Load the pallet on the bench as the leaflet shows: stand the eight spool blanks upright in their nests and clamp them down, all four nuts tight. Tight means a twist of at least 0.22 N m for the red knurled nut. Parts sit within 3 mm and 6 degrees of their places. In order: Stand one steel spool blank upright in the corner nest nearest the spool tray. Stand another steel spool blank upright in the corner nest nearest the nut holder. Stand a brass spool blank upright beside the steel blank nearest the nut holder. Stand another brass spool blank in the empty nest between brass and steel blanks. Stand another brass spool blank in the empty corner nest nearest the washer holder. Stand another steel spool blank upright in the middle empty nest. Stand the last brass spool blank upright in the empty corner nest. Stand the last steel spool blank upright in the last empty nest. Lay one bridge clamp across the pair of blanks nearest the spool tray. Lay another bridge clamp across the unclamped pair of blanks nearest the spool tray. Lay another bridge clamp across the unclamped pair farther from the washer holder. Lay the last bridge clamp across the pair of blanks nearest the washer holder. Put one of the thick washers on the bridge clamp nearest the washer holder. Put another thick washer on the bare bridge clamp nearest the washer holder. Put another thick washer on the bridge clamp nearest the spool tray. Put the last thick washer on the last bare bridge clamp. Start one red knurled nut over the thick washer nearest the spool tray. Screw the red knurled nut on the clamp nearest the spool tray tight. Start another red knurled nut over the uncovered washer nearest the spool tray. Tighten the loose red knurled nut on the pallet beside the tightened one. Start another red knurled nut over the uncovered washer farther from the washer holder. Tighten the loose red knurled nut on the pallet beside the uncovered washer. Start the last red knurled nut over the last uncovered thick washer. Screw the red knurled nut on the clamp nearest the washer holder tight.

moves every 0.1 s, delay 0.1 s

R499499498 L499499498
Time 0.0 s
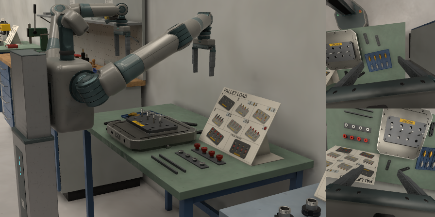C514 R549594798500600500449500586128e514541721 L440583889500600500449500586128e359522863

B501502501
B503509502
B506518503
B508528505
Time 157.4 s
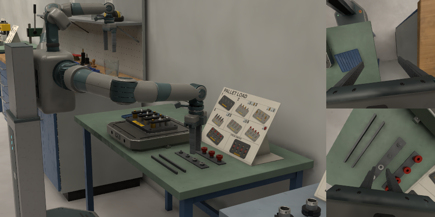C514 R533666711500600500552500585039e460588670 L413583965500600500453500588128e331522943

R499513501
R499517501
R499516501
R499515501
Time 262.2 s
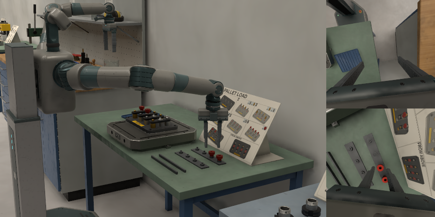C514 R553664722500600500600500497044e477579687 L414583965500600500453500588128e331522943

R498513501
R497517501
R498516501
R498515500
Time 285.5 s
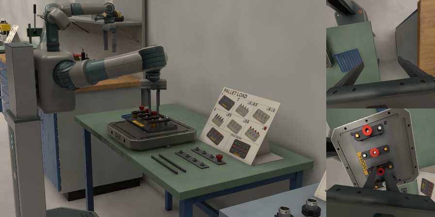C514 R487644793500600500600500495028e487561709 L413583965500600500453500588128e331522943

R499499499500574500500
R499499499500574500500e499492504
R499499499500574500500
R499499499500574500500e499492503
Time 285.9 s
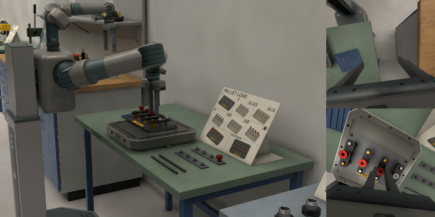C514 R487644793500600500564500423028e486559710 L413583965500600500453500588128e331522943

R499499499500573500500
R499499499500573500500e499492504
R499499499500574500500
R499498500500574500500e498490504
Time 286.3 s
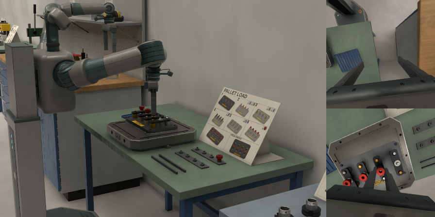C514 R487644793500600500488500401028e486556711 L413583965500600500453500588128e331522943

R499498500500574500500
R499498500500570500500
R499498500501551500500e499494503
R499498500501529500500
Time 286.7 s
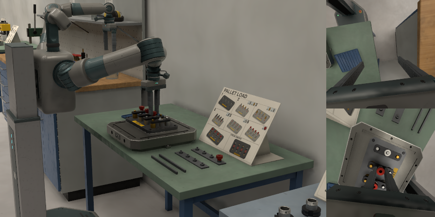C514 R487644793500600500419500441028e485554711 L413583965500600500453500588128e331522943

hold
hold
hold
hold
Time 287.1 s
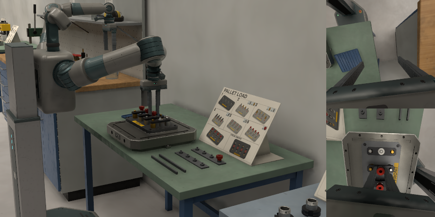C514 R487644793500600500407500463028e485553711 L414583965500600500453500588128e331522943

R499498500500478500510
R499498500500455500500e502505500
R499498500500438500500
R499500499500431500500e503509499
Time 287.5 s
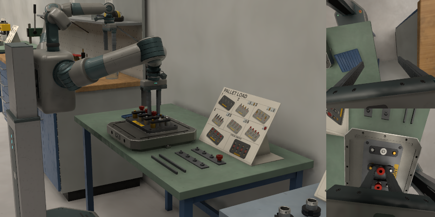C514 R486644793500600500416500446038e485553711 L413583965500600500453500588128e331522943

R499500499500429500500
R499500498500428500500e502508498
R499499499501427500500
R499499499501427500500e501507498
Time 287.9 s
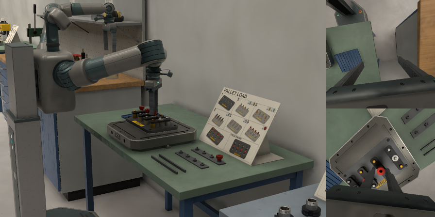C514 R486644793500600500478500403038e486556711 L413583965500600500453500588128e331522943

R499499499500428500500
R500499499500428500500
R500500499500428500500e503508500
R500500499500427500500
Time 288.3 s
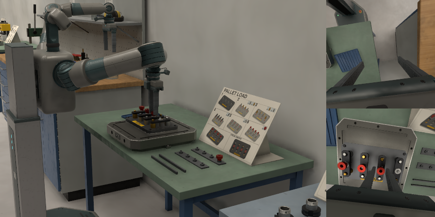C514 R486644793500600500555500416038e486559710 L413583965500600500453500588128e331522943

R499500499501427500500e501504500
R499499500501427500500
R499499500500428500500
R499499499500428500500
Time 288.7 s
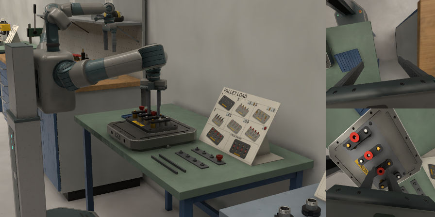C514 R486644793500600500598500482038e487560710 L413583965500600500453500588128e331522943

R499499499500428500500e502507500
R500499499500428500500
R499499499500428500500e502506501
R499499499500427500500
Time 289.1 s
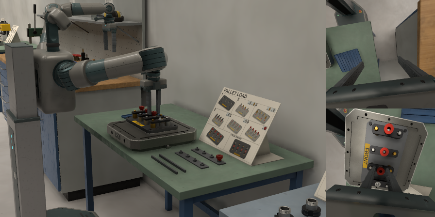C514 R486644793500600500581500558038e487563709 L413583965500600500453500588128e331522943

R499499499500427500500e501503501
R499500499500427500500
R499499500500428500500
R499499500500435500462
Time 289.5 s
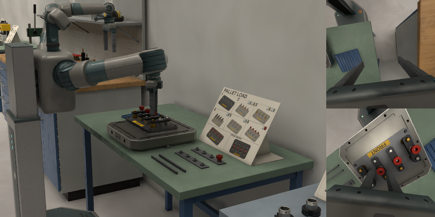C514 R486644793500600500514500599038e488564709 L413583965500600500453500588128e331522943

R500499500500472500500e501500500
R500499500500515500500
R500499500500548500500
R500499500500564500500e500496501
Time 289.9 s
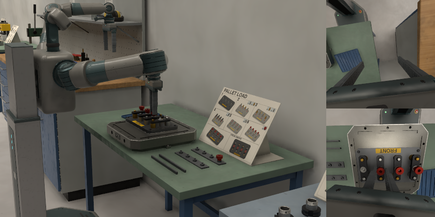C514 R486644793500600500472500596029e488565709 L413583965500600500453500588128e331522943

R500499500500570500500
R500499499500572500500e499493502
R500499499500572500500
R500499499500572500500
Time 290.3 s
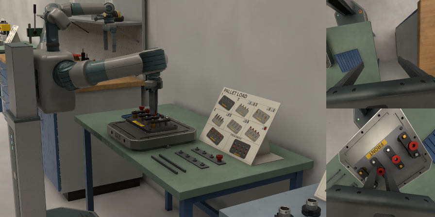C514 R486644793500600500544500590029e488564709 L413583965500600500453500588128e331522943

R500499499500572500500e499493502
R500499499500572500500
R499499499500572500500
R499499499500572500500e499492503
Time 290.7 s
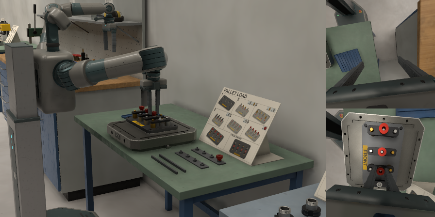C514 R486644793500600500595500531029e487562709 L413583965500600500453500588128e331522943

R499499499500573500500
R499499498500573500500
R499499498500572500500e498491503
R498499499500572500500
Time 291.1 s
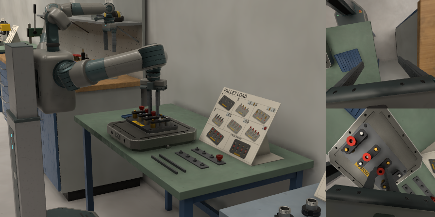C514 R487644793500600500588500453029e487560710 L414583965500600500453500588128e331522943

R498499499500572500500
R498499499500572500500e499492503
R498499499500572500500
R498499499500572500500
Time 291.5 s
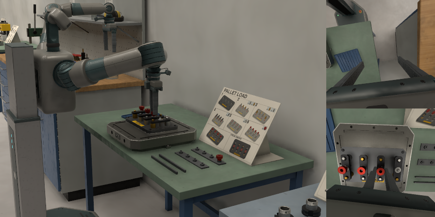C514 R487644793500600500527500404029e486558710 L414583965500600500453500588128e331522943

R498499499500572500500e499492503
R498499500500572500500
R498499500501572500500e498490504
R498499500501569500500
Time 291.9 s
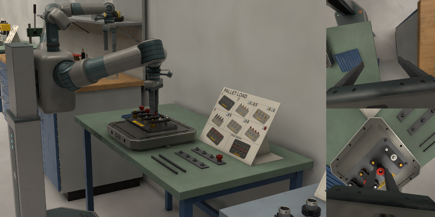C514 R487644793500600500450500413029e486555711 L414583965500600500453500588128e331522943

R498499500501550500500
hold
R498499500500512500500
hold
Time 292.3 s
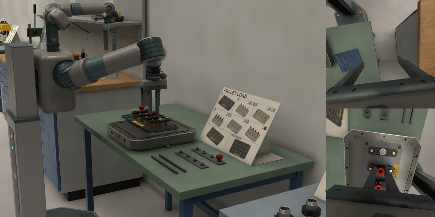C514 R487644793500600500409500458029e485553711 L414583965500600500453500588128e331522943

hold
hold
R498499500500477500510
R498499500500454500500e502505500
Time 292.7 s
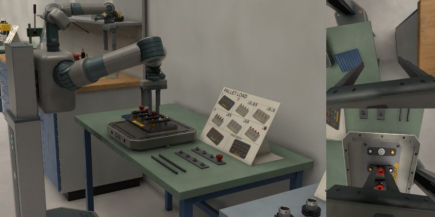C514 R487644793500600500408500462029e485553711 L414583965500600500453500588128e331522943

R498499500500436500500
R498499500500429500500e502506499
R499499500500427500500
R499499500500426500500
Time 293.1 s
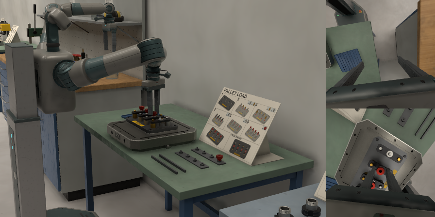C514 R486644793500600500443500418039e486555711 L413583965500600500453500588128e331522943

R500499500500427500500e503509499
R500499499500427500500
R499499499500427500500e502507499
R499499499500427500500
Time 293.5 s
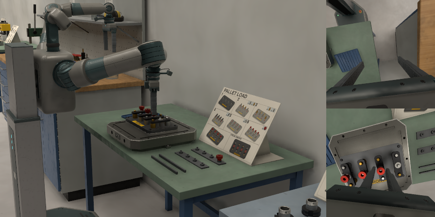C514 R486644793500600500521500402039e486557711 L413583965500600500453500588128e331522943

R499499499500427500500e502506499
R499500499500427500500
R499500500500427500500
R499499500500427500500e502507500
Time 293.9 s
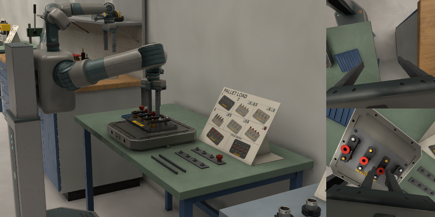C514 R486644793500600500586500448039e487560710 L413583965500600500453500588128e331522943

R500499499500427500500
R500499499500427500500e501505500
R500499499500427500500
R499500499500427500500
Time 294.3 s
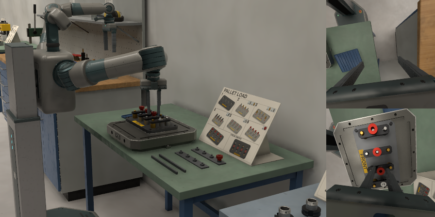C514 R486644793500600500596500527039e487562709 L413583965500600500453500588128e331522943

R499500499500427500500e502506501
R499499500500427500500
R499499500500427500500
R499499499500427500500e501504502
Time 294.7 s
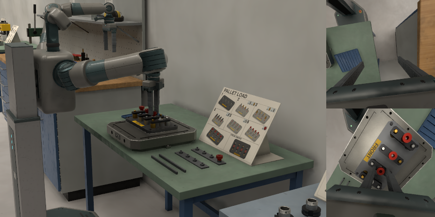C514 R486644793500600500547500588039e487564709 L414583965500600500453500588128e331522943

R499499499500427500500
R500499499500427500500
R499499499500427500500e502505502
R500499499500434499461
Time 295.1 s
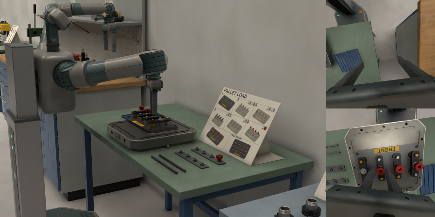C514 R486644793500600500468500595039e488566709 L413583965500600500453500588128e331522943

R499500499500472499500
R499500499500515500500e500497503
R499500500500549500500
R499500500500565500500
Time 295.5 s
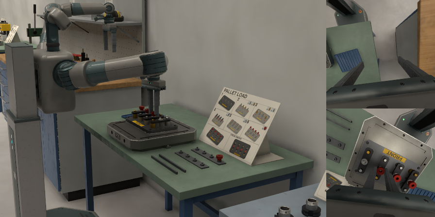C514 R487644793500600500432500573029e488567708 L413583965500600500453500588128e331522943

R499500499500570500500
R499500499500572500500e500495504
R499500499500573500500
R499500499500573500500e499491503
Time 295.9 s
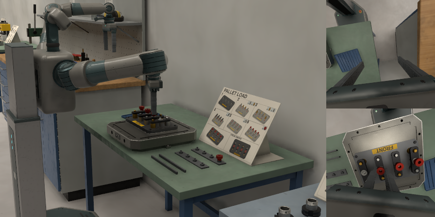C514 R486644793500600500499500600029e488565709 L413583965500600500453500588128e331522943

R499500499500573501500
R499500499500573501500
R499500499500573501500e500495504
R499500499500572500500
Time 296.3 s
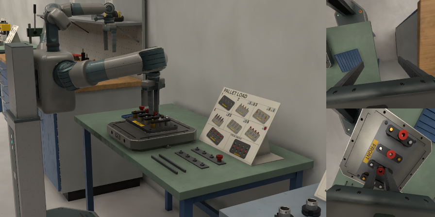C514 R487644793500600500572500570029e487563709 L413583965500600500453500588128e331522943

R499500499500572500500e499492502
R499500499500573500500
R499500499500573500500
R499500499500573500500e500495502
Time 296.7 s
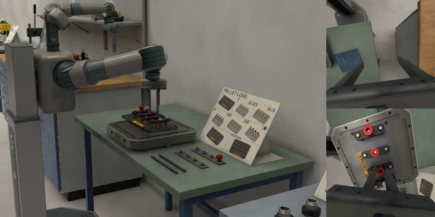C514 R487644793500600500600500496029e487561710 L413583965500600500453500588128e331522943

R499500499500573500500
R499500499500573500500e499492503
R499500499500573500500
R499500499500572500500e499492503
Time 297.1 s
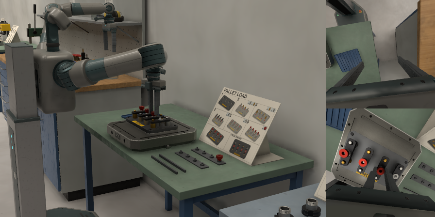C514 R487644793500600500566500425029e487559710 L413583965500600500453500588128e331522943

R499500499501573500500
R499500499501569500500e498492503
R499499499500551500500
R499499500500530500500
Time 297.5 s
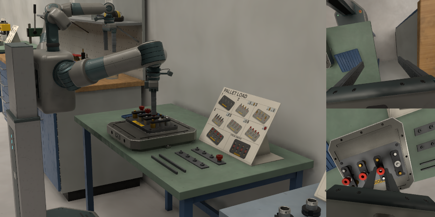C514 R486644793500600500493500400029e486557710 L413583965500600500453500588128e331522943

hold
hold
R500499499
hold
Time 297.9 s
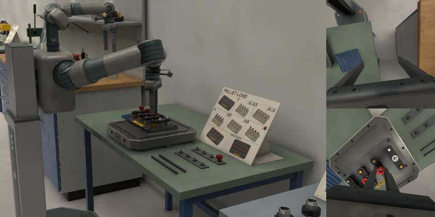C514 R486644793500600500469500405028e486556711 L413583965500600500453500588128e331522943

hold
hold
R500499499500501500510
hold
hold
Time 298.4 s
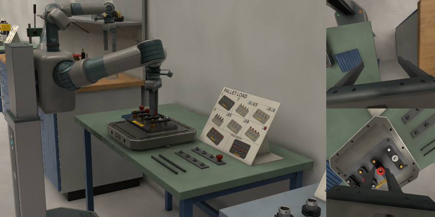C514 R486644793500600500468500405038e486556711 L413583965500600500453500588128e331522943

hold
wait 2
R501489497500498500500
R505481493500495500500
R514479483500489500500
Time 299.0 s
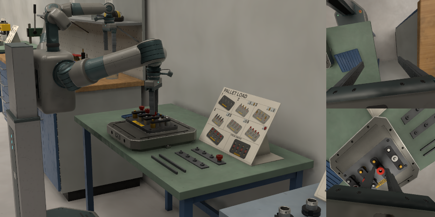C514 R487642793500600500469500405038e486555710 L414583965500600500453500588128e331522943

R523485472500483500500
R531493464500478500500
R535498460500476500500e487517466
R536502459500475500500e487517469
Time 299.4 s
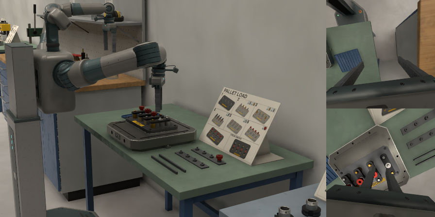C514 R494638785500600500487500401038e482557702 L413583965500600500453500588128e331522943

R536504459500475499500e487517471
R536505459500474499500e488518474
R536506458500474499503e489517478
R536507458499474499500
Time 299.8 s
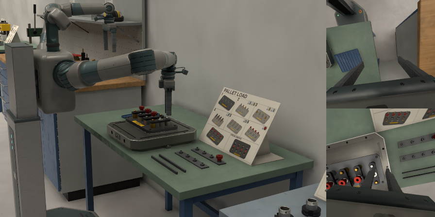C514 R506639771499600501516501401038e477563692 L413583965500600500453500588128e331522943

R537508458499475499500
R536509459499475499500
R536509460500475499500
R536509459500474499500
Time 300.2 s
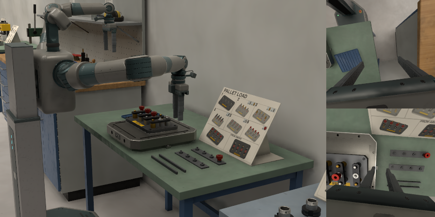C514 R518642758500600500543500409041e474569686 L414583965500600500453500588128e331522943

R536509459500474499503
R536510459500474500500e497506495
R535511459499474500500
R536511459499475499500
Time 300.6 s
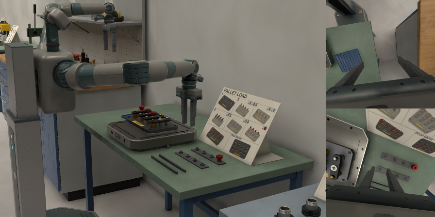C514 R529646745499600501567501425044e471573682 L414583965500600500453500588128e331522943

R535511460500475499500
R535512460500475499500
R535513460500474499500
R536514460499474499500
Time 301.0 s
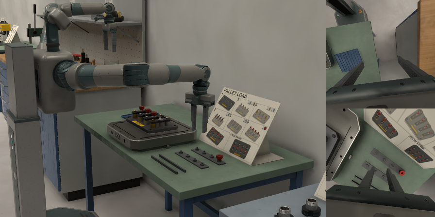C514 R541650731499600501585501447044e472575682 L414583965500600500453500588128e331522943

R535514461499474499500
R535516461499474499500e513503515
R534518463500475499500e513505516
R531524466500476499500e513508517
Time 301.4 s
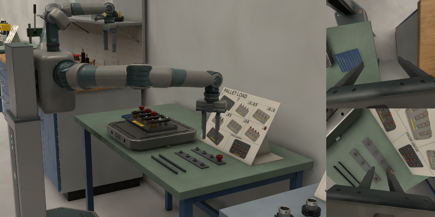C514 R552655719499600500596501473044e474577684 L414583965500600500453500588128e331522943

R526528470500478499500e513511517
R517524480499484498500e511508513
R509516489e508505509
Re504504504
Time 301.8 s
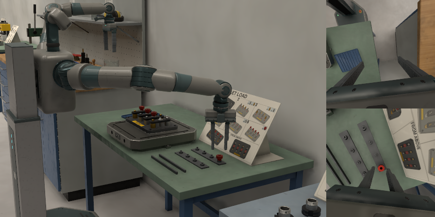C514 R560663709499600500600501495044e478579689 L414583965500600500453500588128e331522943

R500502499500499499500
hold
hold
hold
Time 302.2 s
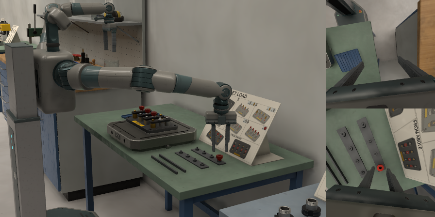C514 R560665709500600500600500497044e479580690 L414583965500600500453500588128e331522943

R499505501
R498511501
R498515501
R498515501
R499515501
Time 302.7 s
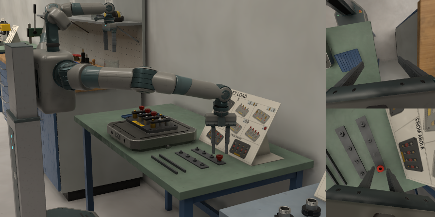C514 R560668709500600500600500497044e479581690 L414583965500600500453500588128e331522943

R499513501
R498509500
hold
hold
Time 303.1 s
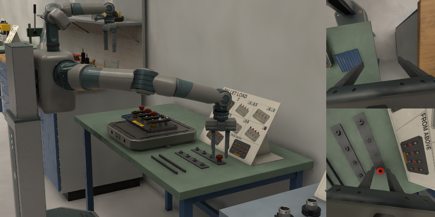C514 R560672709500600500600500497044e480583690 L414583965500600500453500588128e331522943

R499499500
R499499500500500500460
R499499501500500500460
R499499501500500500471
